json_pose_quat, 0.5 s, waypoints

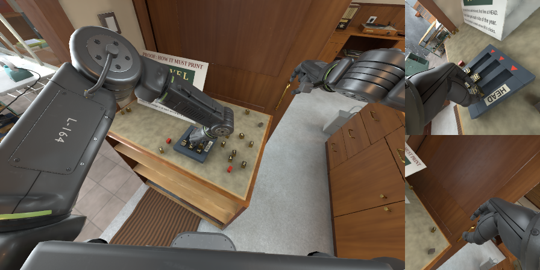R 541 -268 313, 47 0 -88, 88 0 47, 19, tips 12 17 104, 12 61 105, 6 36 63, -9 34 55, -18 32 50. L 474 24 70, -3 -7 -100, -42 -91 8, 9, tips 13 -24 104, 13 -53 105, 5 -38 52, -8 -36 47, -18 -35 43. Base. Camera 131 0 538, 65 3 -76, 5 -100 0
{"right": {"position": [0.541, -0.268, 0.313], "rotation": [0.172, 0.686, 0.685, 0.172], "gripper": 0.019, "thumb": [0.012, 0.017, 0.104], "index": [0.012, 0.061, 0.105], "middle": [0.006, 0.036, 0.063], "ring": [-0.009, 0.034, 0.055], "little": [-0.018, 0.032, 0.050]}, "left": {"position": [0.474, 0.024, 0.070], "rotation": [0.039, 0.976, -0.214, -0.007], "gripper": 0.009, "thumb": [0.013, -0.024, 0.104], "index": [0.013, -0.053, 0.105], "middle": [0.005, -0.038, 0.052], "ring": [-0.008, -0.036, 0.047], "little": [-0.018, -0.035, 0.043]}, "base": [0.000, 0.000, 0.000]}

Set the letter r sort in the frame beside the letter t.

{"right": {"position": [0.541, -0.267, 0.313], "rotation": [0.173, 0.686, 0.686, 0.172], "little": [-0.018, 0.033, 0.050]}, "left": {"position": [0.474, 0.026, 0.056], "rotation": [0.023, 0.977, -0.213, -0.003], "gripper": 0.000, "thumb": [0.014, -0.038, 0.100], "index": [0.015, -0.040, 0.101], "ring": [-0.009, -0.036, 0.047]}}
